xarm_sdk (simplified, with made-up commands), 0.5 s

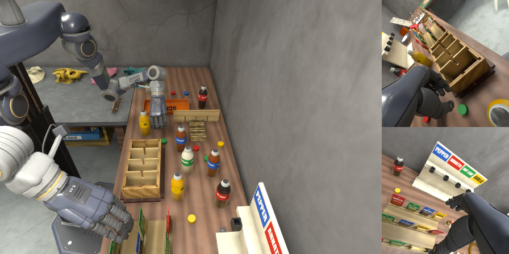R 430 -411 350, 0 0 -100, 100 0 0, 96, tips 15 -12 123, 21 106 124, 4 106 125, -13 107 122, -28 104 102. L 388 164 126, 7 1 -100, -13 99 0, 18, tips 15 -30 125, 21 -63 126, 4 -63 125, -13 -64 122, -27 -66 109. Base. Camera 636 -624 834, -8 75 -66, 99 14 4
right.set_servo_cartesian([430.2, -411.3, 349.9, -179.9, -0.2, 90.0])
right.set_gripper_position(850)
right.move_thumb(14.9, -12.0, 123.1)
right.move_index(21.1, 105.6, 124.2)
right.move_middle(3.9, 106.3, 125.3)
right.move_ring(-12.6, 106.7, 121.6)
right.move_little(-28.1, 104.4, 102.2)
left.set_servo_cartesian([388.3, 163.7, 126.4, 180.0, 4.1, -172.4])
left.set_gripper_position(157)
left.move_thumb(15.3, -30.4, 124.7)
left.move_index(21.3, -63.3, 125.6)
left.move_middle(3.6, -63.1, 125.2)
left.move_ring(-12.7, -64.1, 121.6)
left.move_little(-27.4, -65.8, 108.9)
base.move(0.0, 0.0, 0.0)

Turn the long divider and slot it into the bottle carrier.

right.set_servo_cartesian([430.3, -410.9, 349.9, -179.9, -0.1, 90.0])
left.set_servo_cartesian([458.8, 262.5, 125.5, 179.9, 5.5, -170.7])
left.set_gripper_position(161)
left.move_thumb(15.3, -30.2, 124.7)
left.move_index(21.3, -63.1, 125.6)
left.move_ring(-12.7, -63.9, 121.5)
left.move_little(-27.2, -65.6, 108.9)
